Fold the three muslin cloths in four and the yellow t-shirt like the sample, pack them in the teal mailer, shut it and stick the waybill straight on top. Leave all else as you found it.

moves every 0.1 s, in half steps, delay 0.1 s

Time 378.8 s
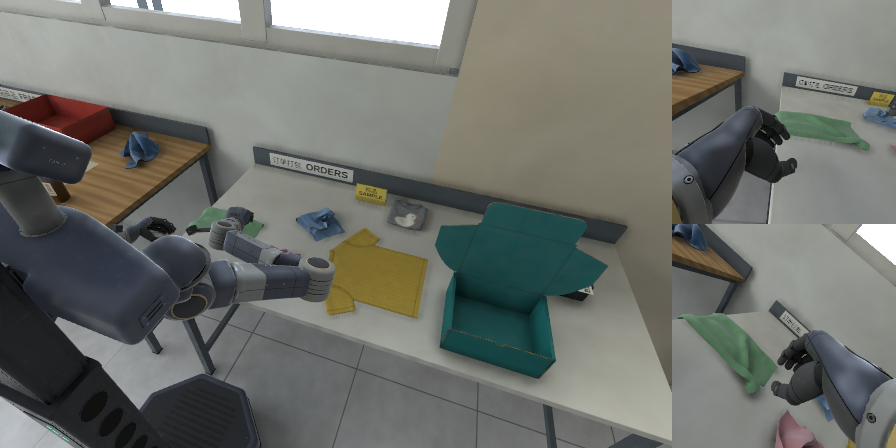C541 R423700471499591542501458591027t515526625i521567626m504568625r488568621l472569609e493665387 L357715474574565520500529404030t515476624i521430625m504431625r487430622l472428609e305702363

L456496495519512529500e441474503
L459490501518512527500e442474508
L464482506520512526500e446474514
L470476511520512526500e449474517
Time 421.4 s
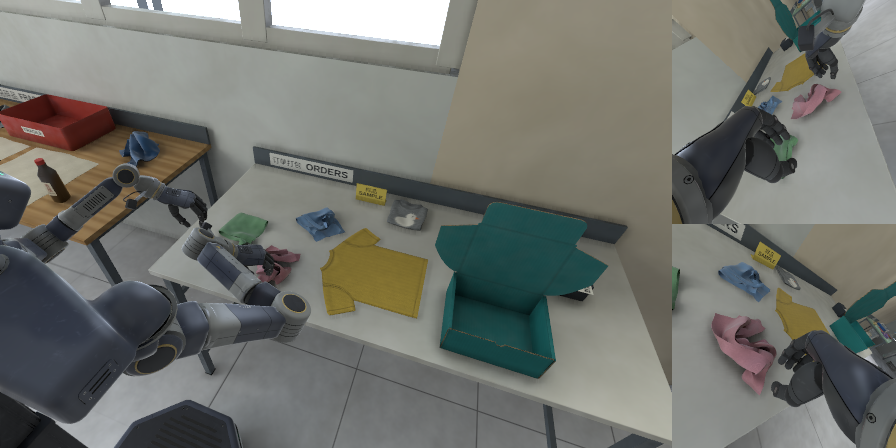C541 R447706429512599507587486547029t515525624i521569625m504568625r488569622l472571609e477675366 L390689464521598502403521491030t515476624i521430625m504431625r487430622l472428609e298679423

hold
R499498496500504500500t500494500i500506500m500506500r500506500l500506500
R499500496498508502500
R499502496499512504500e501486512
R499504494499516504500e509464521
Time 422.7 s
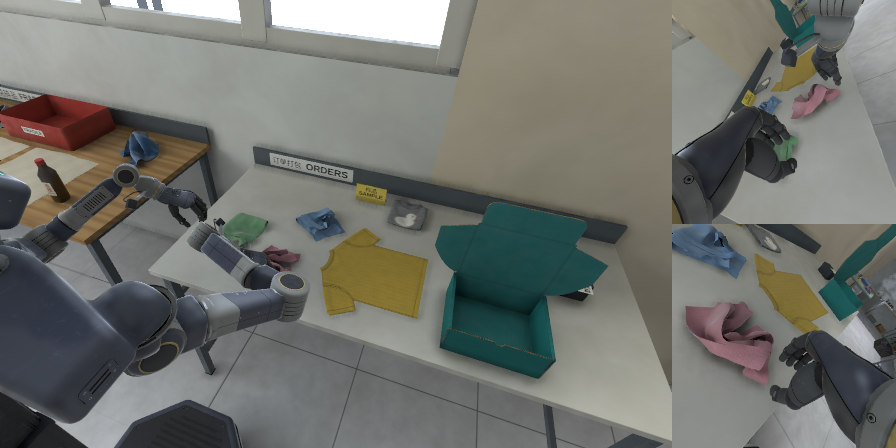C541 R446713427503600501599496516041t515519624i521575625m504574625r488575622l472577609e477665374 L390689464521598502403521491030t515476624i521430625m504431625r487430622l472428609e298679423

R500528498499514504500e493498508
R498532500500506502500e498488509
R500532500e498484511
R500530502e498484511
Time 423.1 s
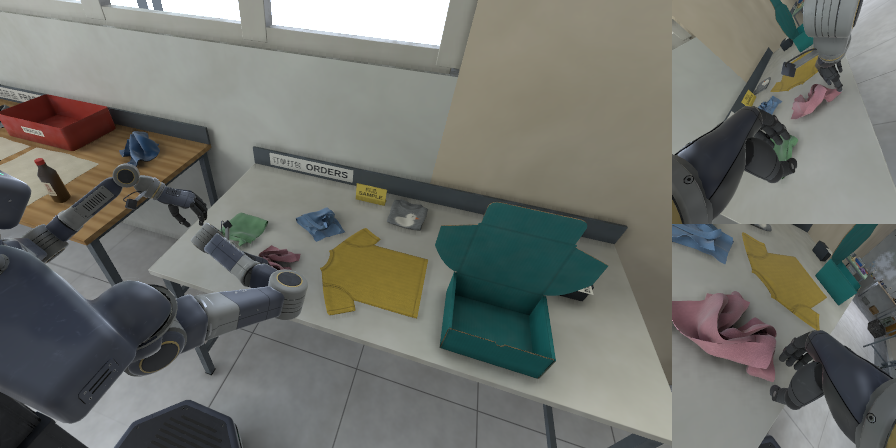C541 R446720428500600500600500505041t515519624i521575625m504574625r488575622l472577609e476664376 L390689464521598502403521491030t515476624i521430625m504431625r487430622l472428609e297679423

R501522504e498490509
R501512504
R500506502
hold
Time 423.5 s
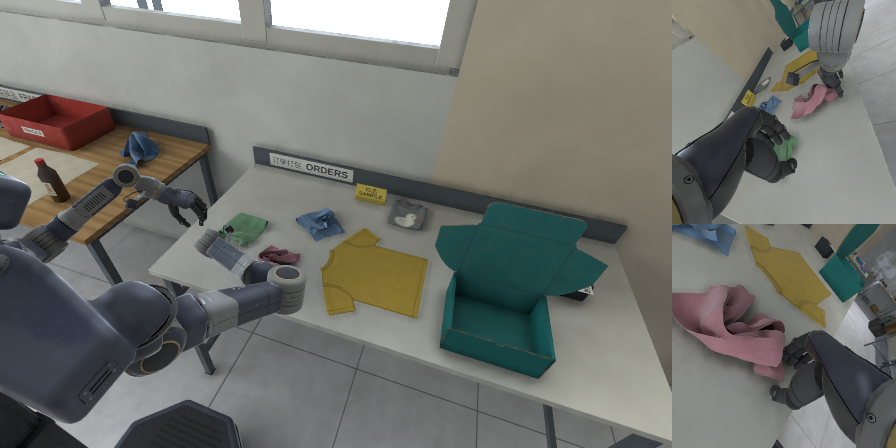C541 R446724429500600500600500504041t515519624i521575625m504574625r488575622l472577609e476663377 L390689464521598502403521491030t515476624i521430625m504431625r487430622l472428609e297679423

hold
hold
R498498498t500508501i500492501m500491500r500491500l500491500
R496500501t500512501i500489501m500488500r500487500l500488500
R496500501t500512500i500488500m500488500l500489500
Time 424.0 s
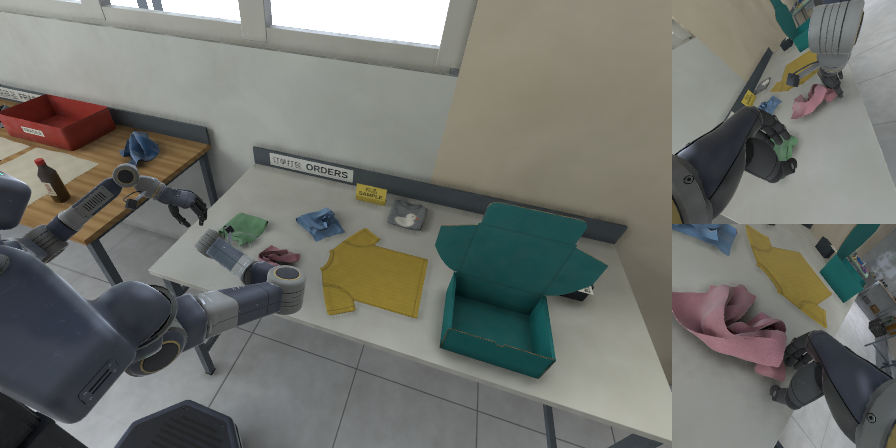C541 R446725429500600500600500505038t515520624i521574625m504573626r488573622l472575609e476663377 L390689464521598502403521491030t515476624i521430625m504431625r487430622l472428609e297679423

R498500500t501504499i500496499m500498499l500494500
Rt501508498i500494498m500497499r500494500l500494500
Rt501508498i500495499m500497499l500494500
hold
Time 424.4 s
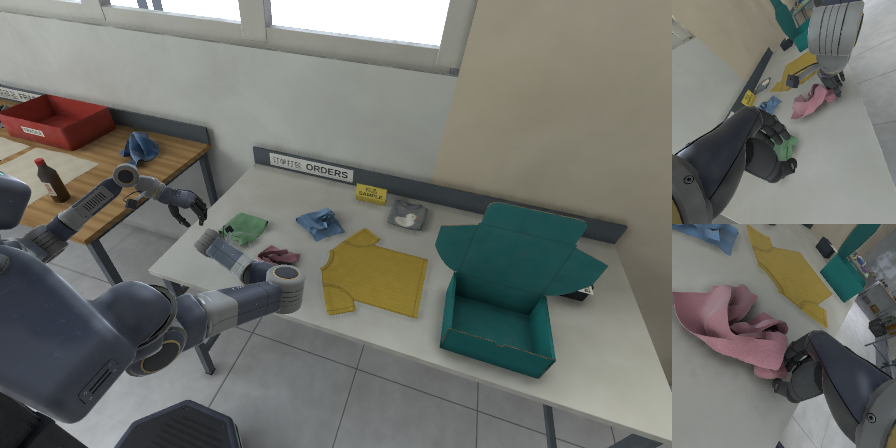C541 R445725429500600500600500505018t515531624i521563625m504564625r488561622l472563609e475663377 L390689464521598502403521491030t515476624i521430625m504431625r487430622l472428609e297679423

hold
Rt500503500i500498500m500499500r500498500l500499500
Rt500501500m500499500l500499500
Rt500499500r500498500l500498500
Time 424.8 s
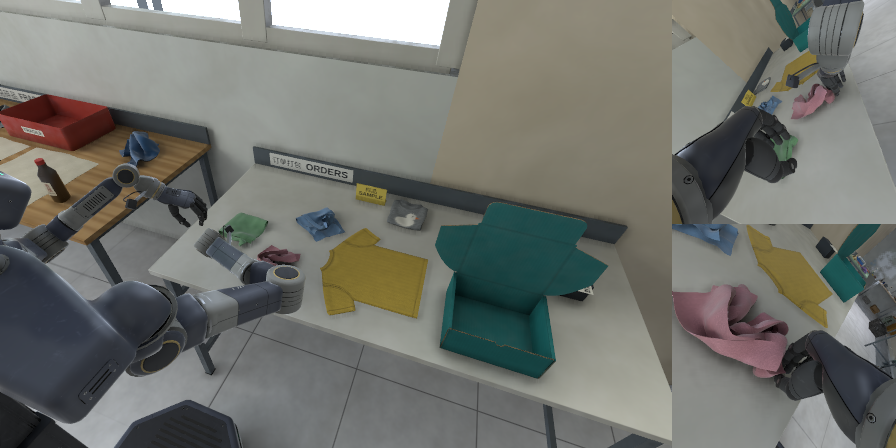C541 R445725429500600500600500505005t516539623i521558625m504560624r488557622l472559609e475663377 L390689464521598502403521491030t515476624i521430625m504431625r487430622l472428609e297679423

Rm500499500r500498500
Rt499497501i500501500l500498500
Rt499497501
Rt500499501
Rt500505499i500498500m500499500
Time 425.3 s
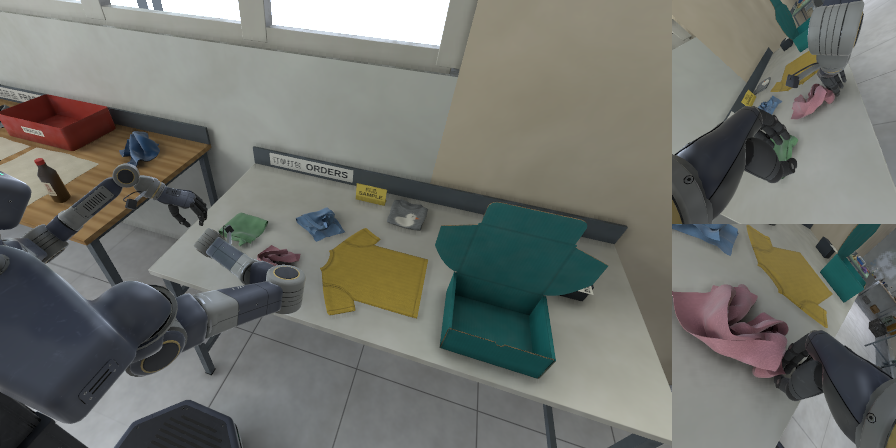C541 R445725429500600500600500505007t515536623i521558625m504559624r488555622l472556609e475663377 L390689464521598502403521491030t515476624i521430625m504431625r487430622l472428609e297679423

hold
Rt500505498i500497499m500498500r500499500
Rt500503499m500498500l501499500
Ri500498500r500498500
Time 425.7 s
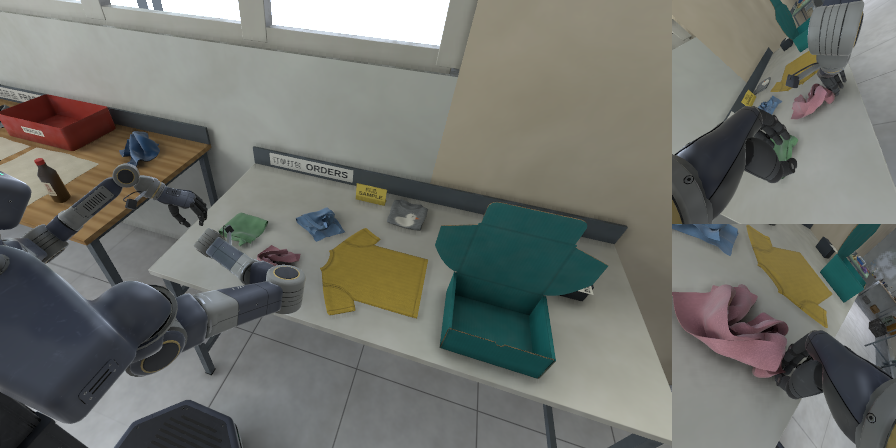C541 R445725429500600500600500505000t516541622i521555624m504557625r488554622l472556609e475663377 L390689464521598502403521491030t515476624i521430625m504431625r487430622l472428609e297679423

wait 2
Rt500502500i500498499m500499500l500499500
hold
Rr500499500
Rm500499500l500499500
R500496498t500502500
R498492500500498500500t500502499i500497499
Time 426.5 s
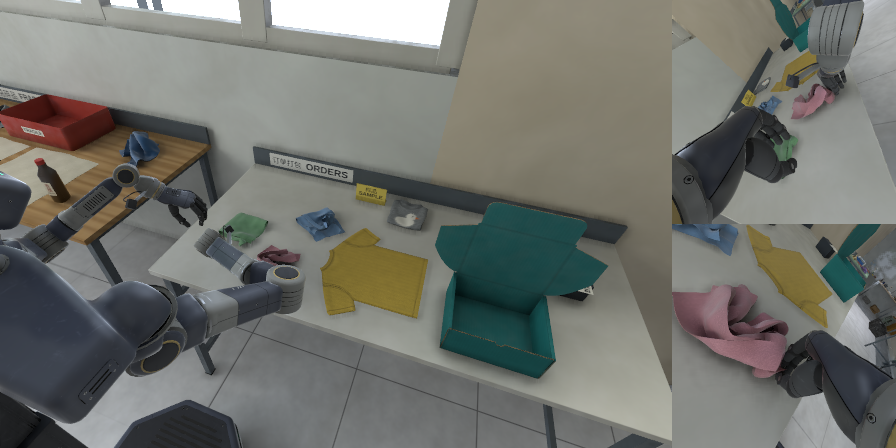C541 R445725429500600500600500505000t515542622i521555624m504555625r488552622l473554609e475663377 L390689464521598502403521491030t515476624i521430625m504431625r487430622l472428609e297679423

R498484500500494498500t500503499
R498476500501492496500m500499500r500499500l500499500e504470509
R500468500501490496500e509448512
R500466500502488498500e507442513
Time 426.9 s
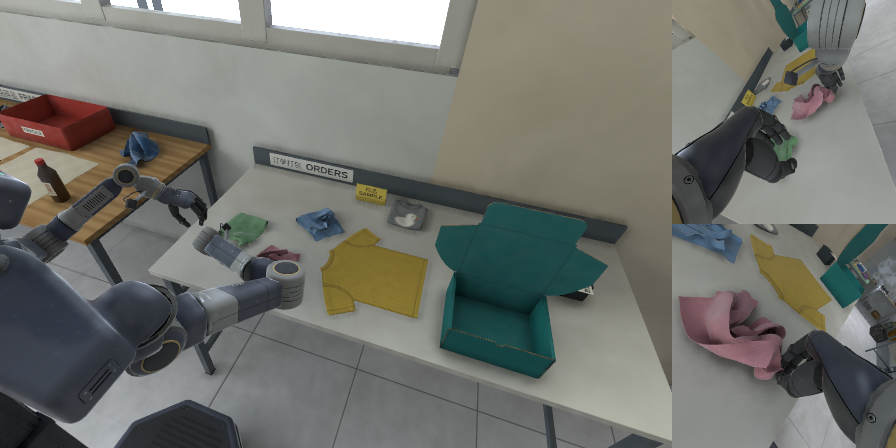C541 R445720430502600500599497510000t515542622i521555624m504554625r488551622l473553609e476657379 L390689464521598502403521491030t515476624i521430625m504431625r487430622l472428609e297679423

R498466498500488498500e508446508
R498468498499488496500e504458507
R498470500499488496500e503460505
R500476500502492498500e499462506
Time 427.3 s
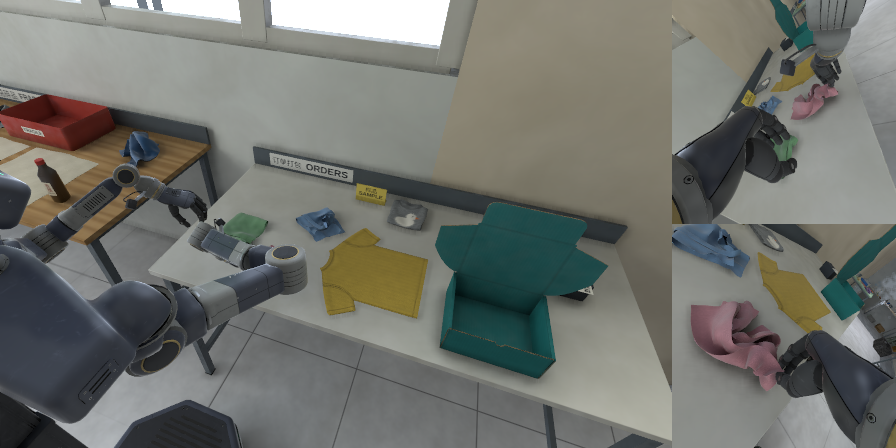C541 R445714430505600500598495519000t515542622i521555624m504554625r488551622l473553609e477649380 L390689464521598502403521491030t515476624i521430625m504431625r487430622l472428609e297679423

R500484500502496500500e499472504
R500492498500498500500
hold
hold
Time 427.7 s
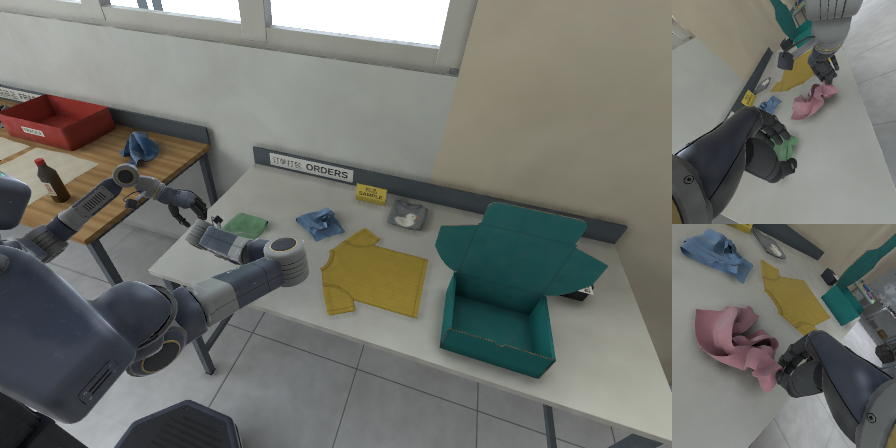C541 R445711430505600501597495522000t515542622i521555624m504554625r488551622l473553609e477642381 L390689464521598502403521491030t515476624i521430625m504431625r487430622l472428609e297679423

R500492500502496500500 L500498498498498498500
R500484502502494500500 L498496498495496497500
R500474502502490498500 L496494499493494495500
R500466502503486497500 L495494497492494493500
R499460504505484497500 L493494497490492492500
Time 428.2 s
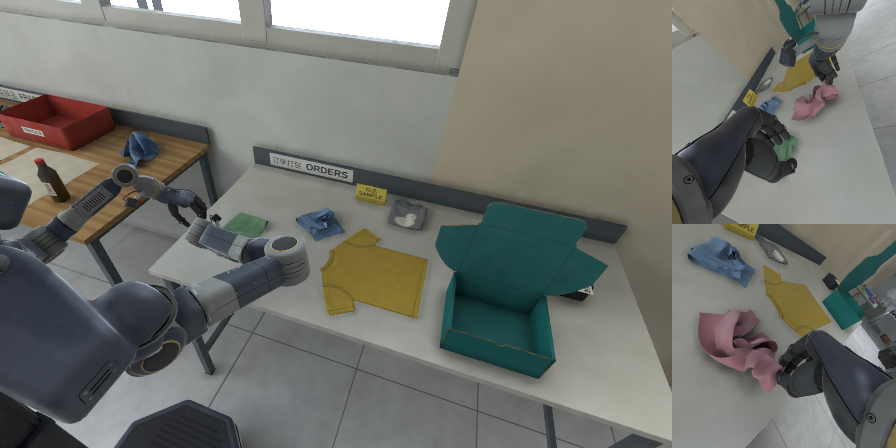C541 R445708431506600502596494526000t515542622i521555624m504554625r488551622l473553609e478641380 L390688464523597499403523487030t515476624i521430625m504431625r487430622l472428609e297679423

R499456504506482499500 L494492499488490492500
R499454506505480497500e513464485 L494492499488490492500
R499454506505480497500e509464486 L494494499488490490500
R497454507505480497500e511466483 L492494500488490490500
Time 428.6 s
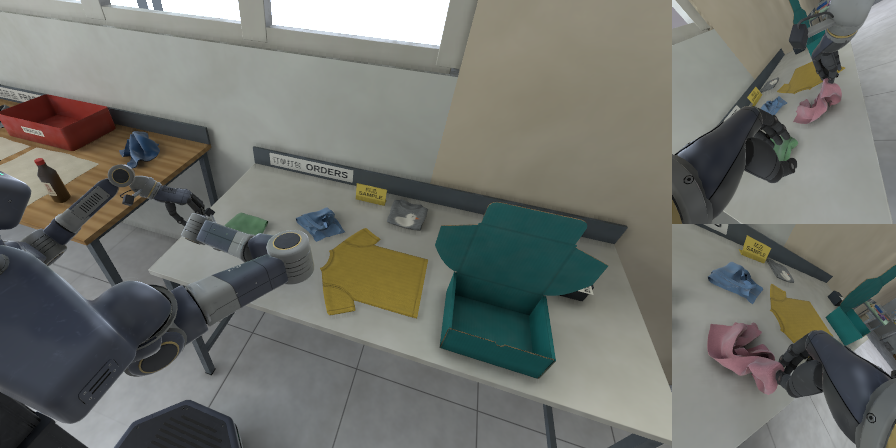C541 R445699432507599507592491539000t515542622i521555624m504554625r488551622l473553609e481634377 L389687464529595493406527479030t515476624i521430625m504431625r487430622l472428609e297681421

R499456506505482497500 L492494500486490491500
R499456506506482499500 L494492499488490490500
R499456506506480499500 L494492499488490490500
R497456505505480497500 L493492497488492490500
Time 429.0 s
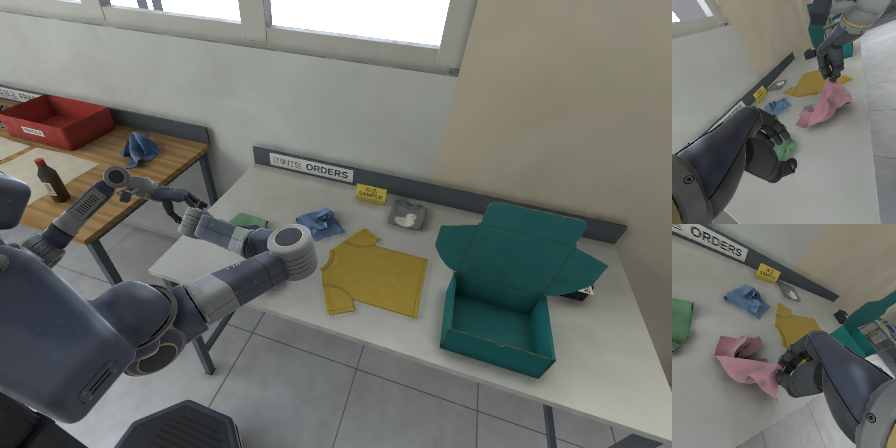C541 R445688435508599513584487553000t515542622i521555624m504554625r488551622l473553609e484627372 L387685464538591485411531467030t515476624i521430625m504431625r487430622l472428609e296685417

R497456505505482497500e508474480 L493494497488492492500
R497458507506480499500e509474476 L494494499488490492500
R497458507506480499500 L494492499488490490500
R497458505506480501500 L494494499486490491500
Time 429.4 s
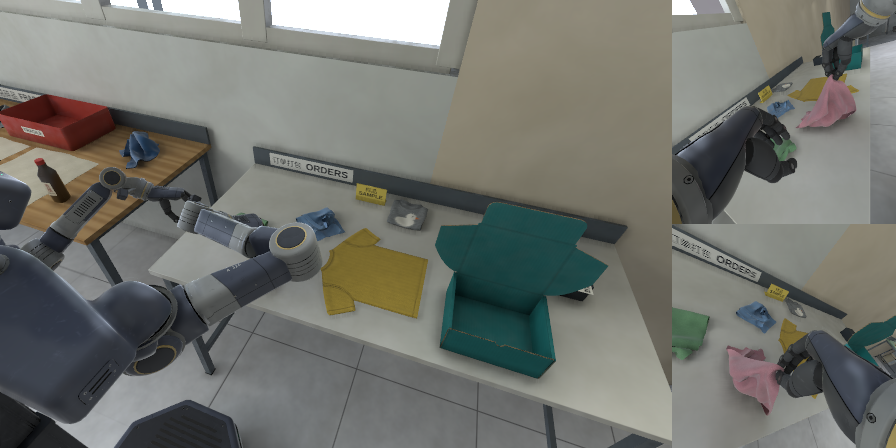C541 R444680437508598517576483563000t515542622i521555624m504554625r488551622l473553609e485622368 L386684464544588480415533459030t515476624i521430625m504431625r487430622l472428609e295686416

R497460505507480503500e518506469 L493494497486490491500
R497460507507480503500e519522473 L493494497488490490500
R497460507505480503500e517516474 L494494499488490490500
R495460507505480503500e511508477 L492494500488490492500
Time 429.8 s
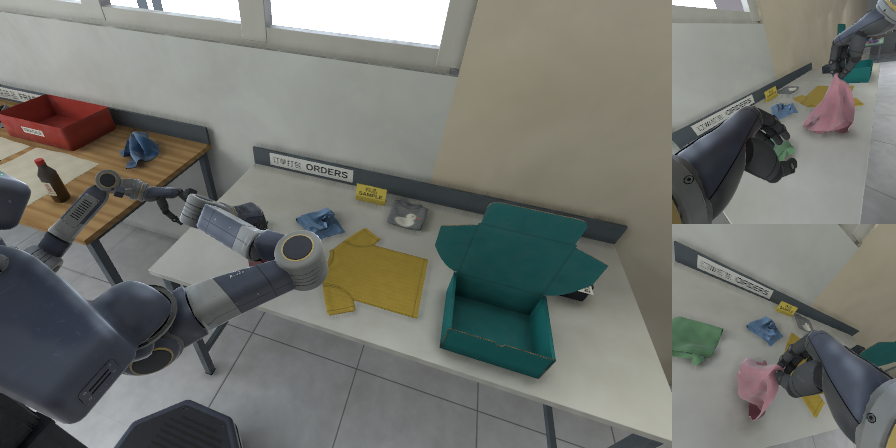C541 R444670439503597523564481574000t515542622i521555624m504554625r488551622l473553609e489623360 L385682464553581474422535448030t515476624i521430625m504431625r487430622l472428609e295690412

R496458509507480503500e512516479 L491492498488490492500
R496460509507480503500e513530483 L493492497488490490500
R495460507507480503500e511524483 L494494499488490490500
R493462508507480503500 L494494499488490490500
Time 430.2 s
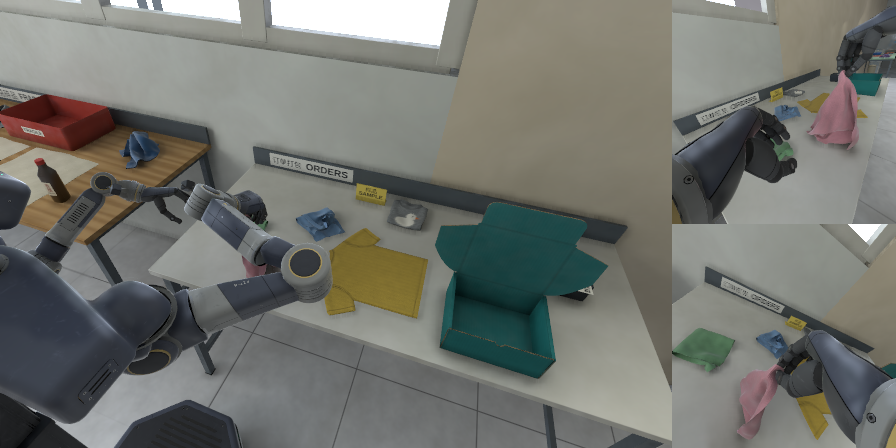C541 R442661441497596527553478582000t515542622i521555624m504554625r488551622l473553609e492627356 L384681464560575471428534439030t515476624i521430625m504431625r487430622l472428609e295692409

R493462508507480503500 L493494497488492490500
R493462508507480503500 L493494497488492490500
R493462508507480503500 L493494497486490491500
R493462508507480503500 L491494498488490490500
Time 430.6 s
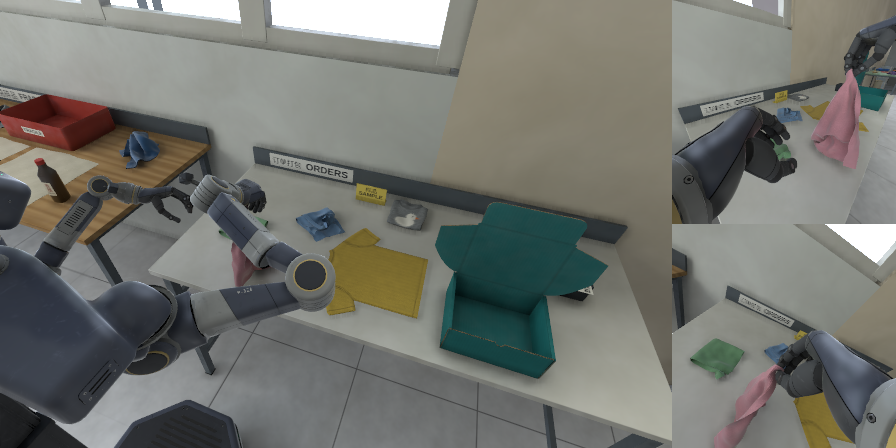C541 R441654443492595530541476588000t515542622i521555624m504554625r488551622l473553609e493628353 L383680464566568469434533432030t515476624i521430625m504431625r487430622l472428609e295694407

R493462508507480503500 L491494498488490490500
R491462506505480503500e501502496 L493494497488490492500
R491464506505480503500e501500496 L494494499488490492500
R491464506507480503500 L493494497486490491500
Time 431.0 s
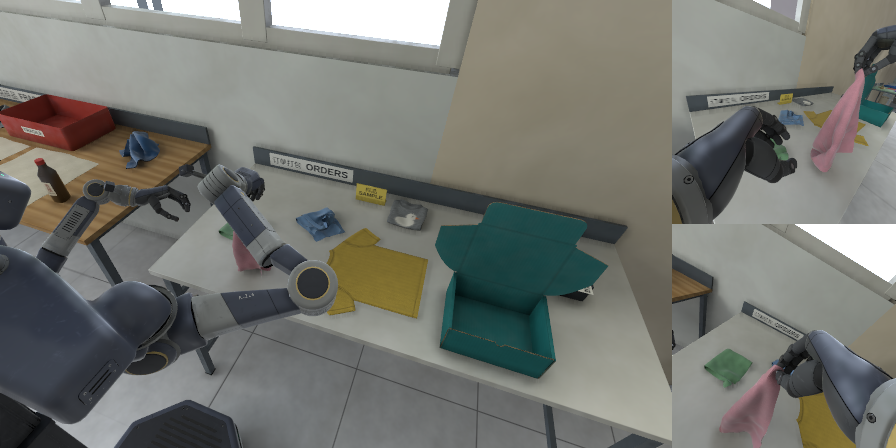C541 R439645445485594532528473592000t515542622i521555624m504554625r488551622l473553609e494629352 L382678464573560468442530424030t515476624i521430625m504431625r487430622l472428609e295697403

R491464506507480503500 L493494497486490491500
R491464506505480503500 L493494497488490490500e497506486
R491466506502478502500 L493494497488490490500
R491466506502478502500 L493494497488492490500
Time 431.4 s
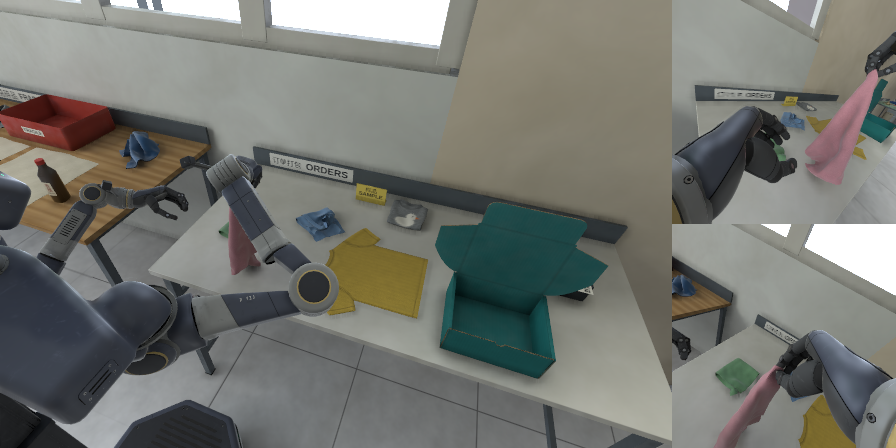C541 R437638447479592533514469594000t515542622i521555624m504554625r488551622l473553609e494631352 L381677464579552468450526417030t515476624i521430625m504431625r487430622l472428609e295699399

R489466506501480504500 L493494497488492490500
R489468506501480504500 L493494497488490490500
R489468506501480504500 L493494497488490492500
R489466505501480504500e492498520 L493494497488490492500
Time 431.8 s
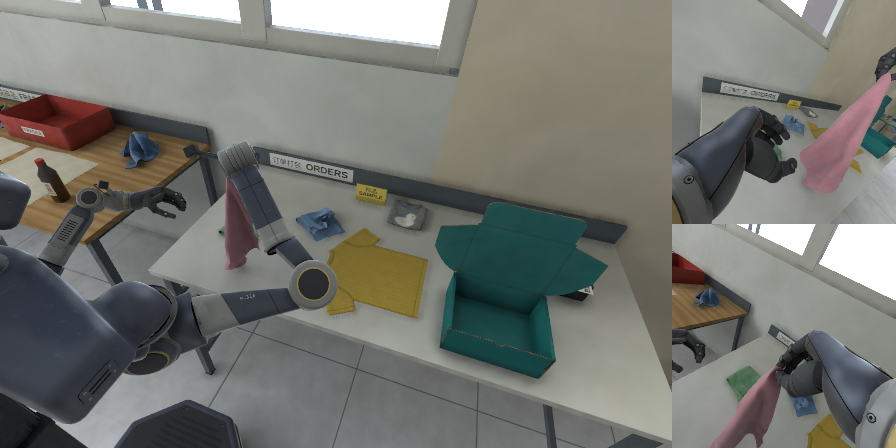C541 R435630449471591529498469595000t515542622i521555624m504554625r488551622l473553609e492632356 L379675464586542470459520411030t515476624i521430625m504431625r487430622l472428609e296702395

R489466505500478502500e491496523 L493494497488490490500
R489468506500478502500e489496525 L493494497488490490500
R487470507501480504500 L493494497488490490500
R487468507503480503500 L493494497486490491500
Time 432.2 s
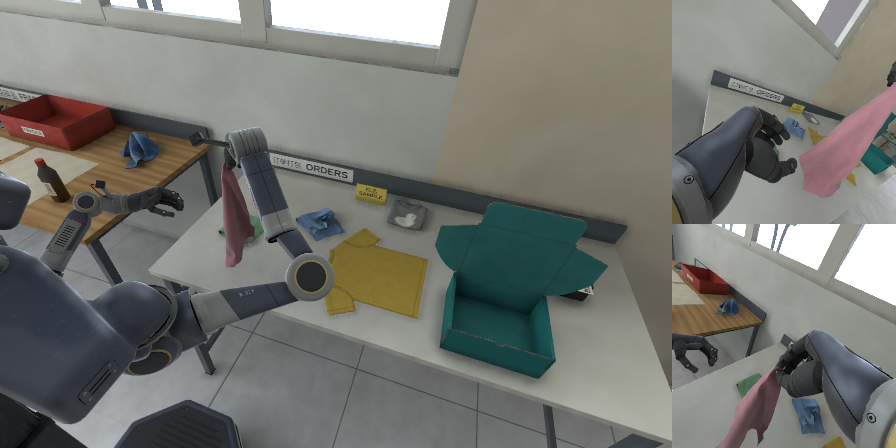C541 R433624451465590525485468594000t515542622i521555624m504554625r488551622l473553609e491631360 L378674464590534473466515407030t515476624i521430625m504431625r487430622l472428609e297703392

R487468505500480502500 L495494495488492490500
R485468505500480502500 L495494495488492490500
R485470505501480504500 L493494497488490490500
R489474505501482504500 L493494497488490492500
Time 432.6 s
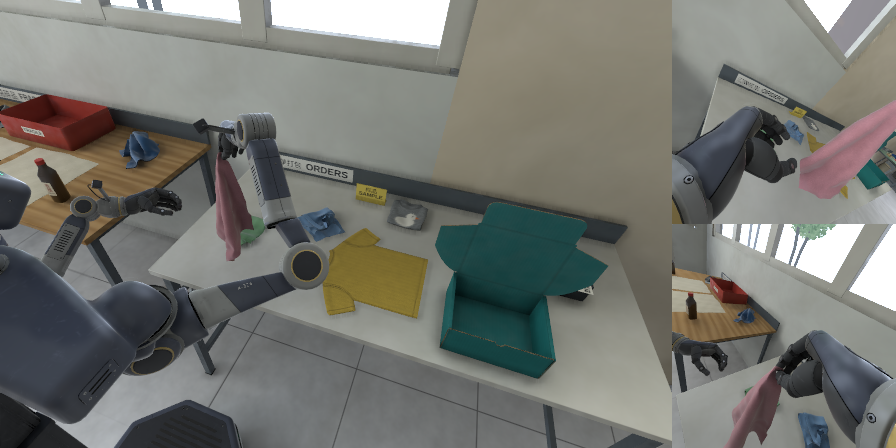C541 R429617452460589520471467590000t515542622i521555624m504554625r488551622l473553609e487630367 L377673463594525476474507404030t515476624i521430625m504431625r487430622l472428609e299706388

R491478504500484502500 L495496497490492494500
R490482502500488502500 L497496497493496495500
R492486502502492502500 L497496497495498497500
L497498497498498498500
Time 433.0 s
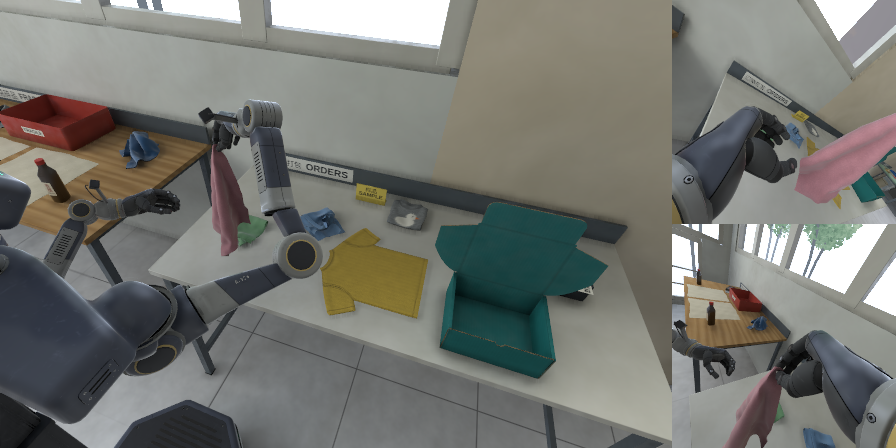C541 R427612453456588515461466586000t515542622i521555624m504554625r488551622l473553609e484628372 L376672463596519480480501402030t515476624i521430625m504431625r487430622l472428609e301707385

R500498498500498500500
hold
hold
hold
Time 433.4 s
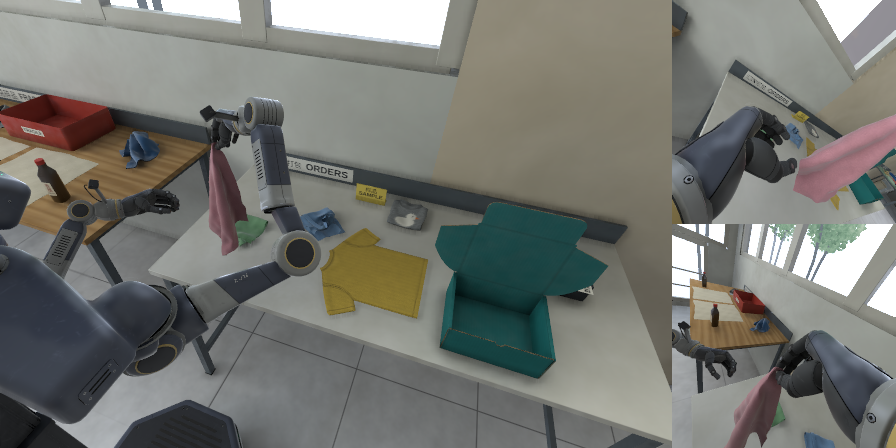C541 R427611454455588514459466585000t515542622i521555624m504554625r488551622l473553609e483628373 L376671463597518481480500402030t515476624i521430625m504431625r487430622l472428609e301707385

hold
hold
hold
hold
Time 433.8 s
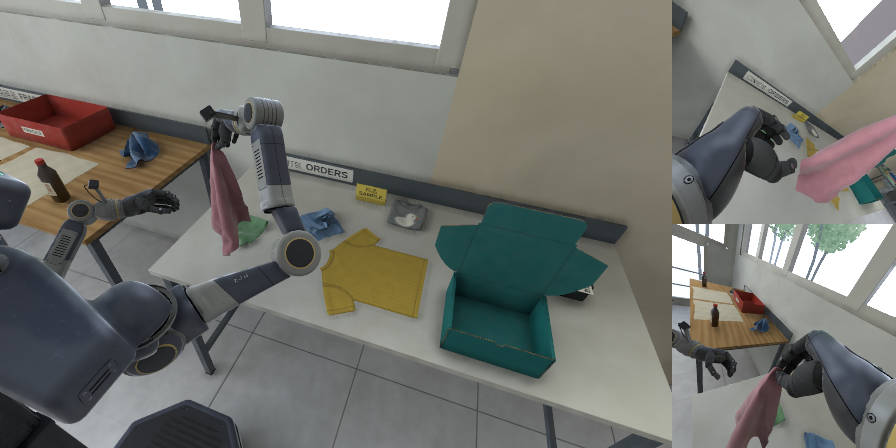C541 R427611454455588514459466585000t515542622i521555624m504554625r488551622l473553609e483628373 L376672463597518481480500402030t515476624i521430625m504431625r487430622l472428609e301707385

hold
hold
hold
hold
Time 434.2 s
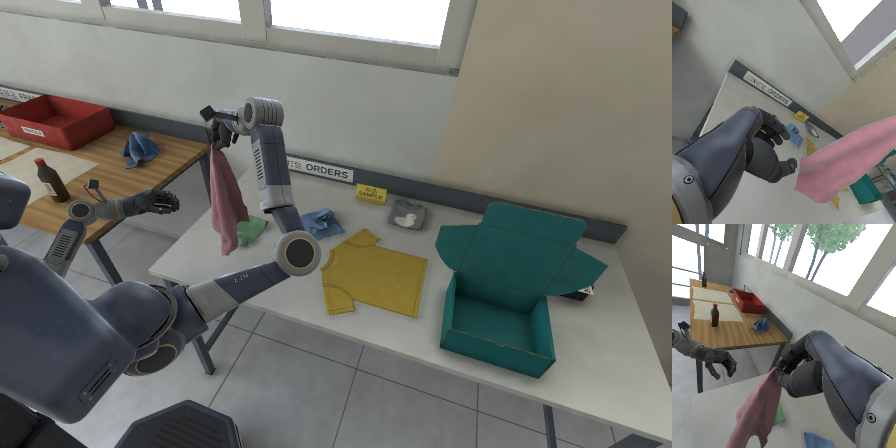C541 R427611454455588514459466585000t515542622i521555624m504554625r488551622l473553609e483628373 L376672463597518481480500402030t515476624i521430625m504431625r487430622l472428609e301707385

hold
hold
hold
hold
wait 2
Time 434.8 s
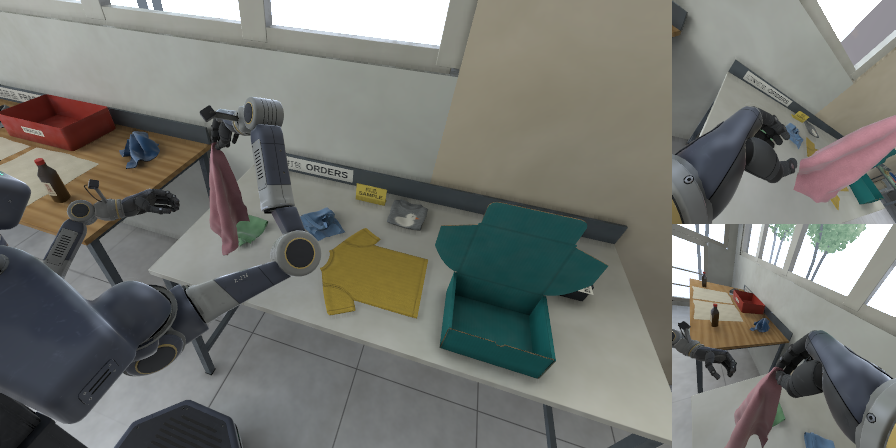C541 R427611454455588514459466585000t515542622i521555624m504554625r488551622l473553609e483628373 L376672463597518481480500402030t515476624i521430625m504431625r487430622l472428609e301707385

hold
hold
hold
hold
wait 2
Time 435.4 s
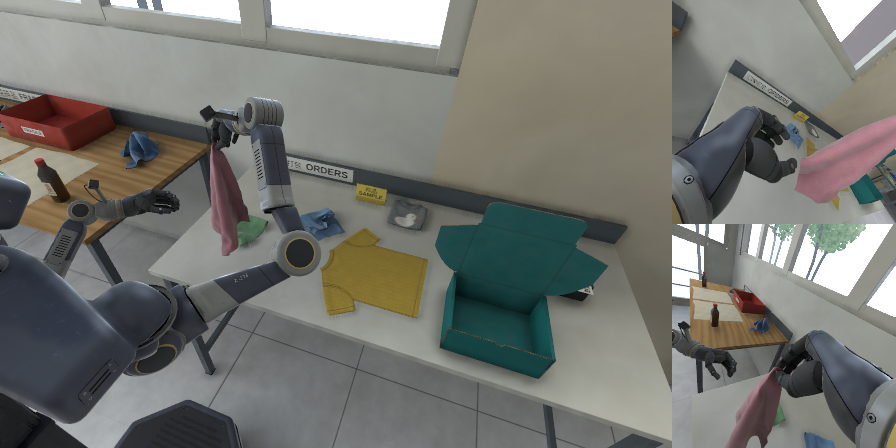C541 R427611454455588514459466585000t515542622i521555624m504554625r488551622l473553609e483628373 L376672463597518481480500402030t515476624i521430625m504431625r487430622l472428609e301707385

hold
hold
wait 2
R498498498500504500500
R498498502500508500500 L502500498500498500500
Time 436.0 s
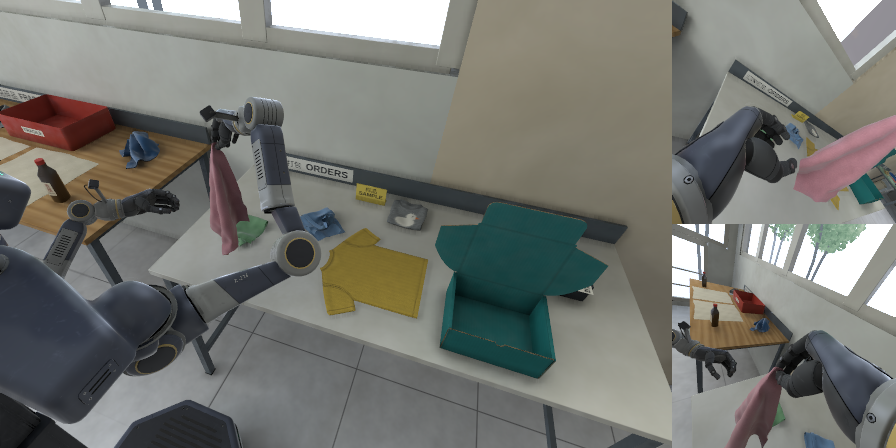C541 R427611454455588515460466585000t515542622i521555624m504554625r488551622l473553609e483628373 L376672463597518481480500402030t515476624i521430625m504431625r487430622l472428609e301707385

R499498506500512502500 L502500498500496500500
R500500508500516502500 L501500496500496500500
R500500510500520502500e507490486 L501500496500494500500
R498498511501522504500 L503500495502494500500
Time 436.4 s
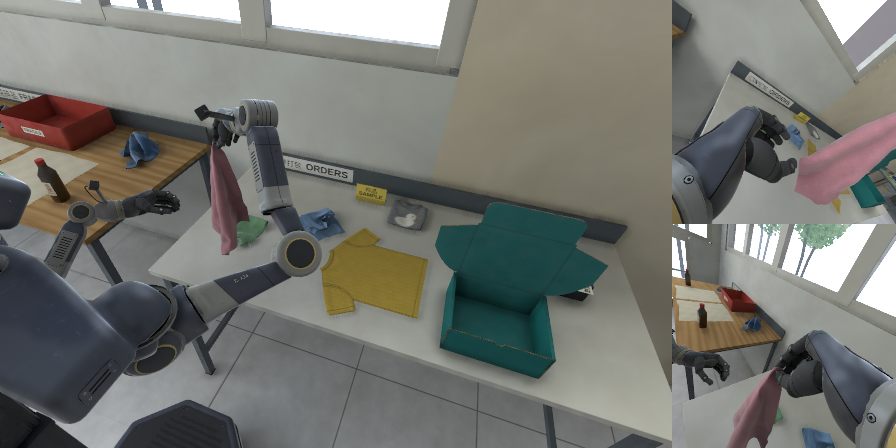C541 R427611457456588520471465589000t515542622i521555624m504554625r488551622l473553609e484627371 L377672463597518484484500401030t515476624i521430625m504431625r487430622l472428609e303708383

R498498511501522504500 L503500495500494500500
R496498511501524504500 L503500495500494500500
R497500513501524504500 L501500496500494500500
R496500511501522504500 L501502496500494500500
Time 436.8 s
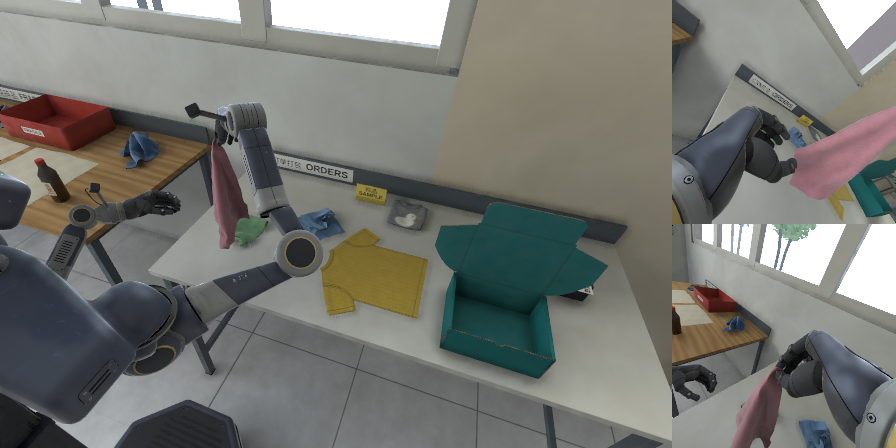C541 R426611460458586528488464593000t515542622i521555624m504554625r488551622l473553609e485624369 L377672463598518489488500401030t515476624i521430625m504431625r487430622l472428609e304709381

R498500511501522504500 L503502497500494500500
R496498511500524502500e495486503 L503500495500494500500
R496498511500524502500e490494512 L503500495500494500500
R494498511501522504500e490494512 L502502498500494500500
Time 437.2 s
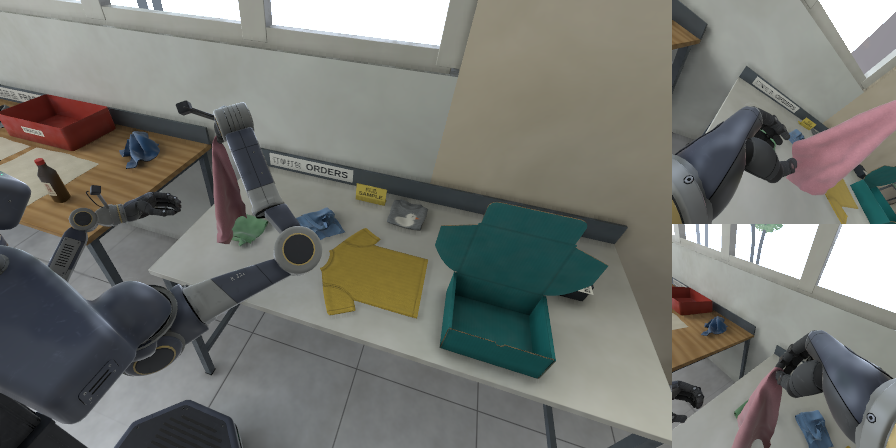C541 R426611463461585534503464593000t515542622i521555624m504554625r488551622l473553609e485622368 L378673462598518493493500400030t515476624i521430625m504431625r487430622l472428609e306710379

R496498511501522504500e492488508 L503502495502494500500
R494498510501524504500e489492515 L503502495502494500500
R494500510501524504500e486502521 L503500495500494500500
R496500511499522504500 L503500495500494500500
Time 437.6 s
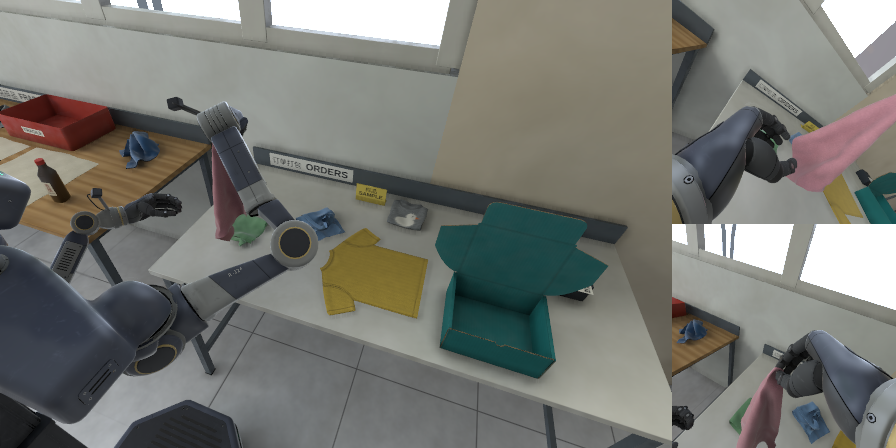C541 R425611466465584541521464591000t515542622i521555624m504554625r488551622l473553609e483621371 L379673462598518497497500400030t515476624i521430625m504431625r487430622l472428609e308711376

R494500511498522502500 L503502495500494500500
R496498509500524502500 L503502495500494500500
R493498508500524502500e482494520 L501500496500494500500
R493498508501524504500e478504529 L501500496500494500500
